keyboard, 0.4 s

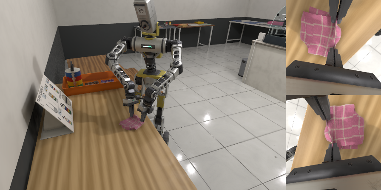R -79 732 1061, 8 95 -31, -61 -20 -76, 3. L -6 732 1002, -26 97 -4, 71 21 67, 2. Base. Camera 760, 0 48 88, 100 0 0

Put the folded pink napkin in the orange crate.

R> a5 r27 s6 i2 q2 l1 x2 L> a5 r27 s7 i3 q9 l1 z2
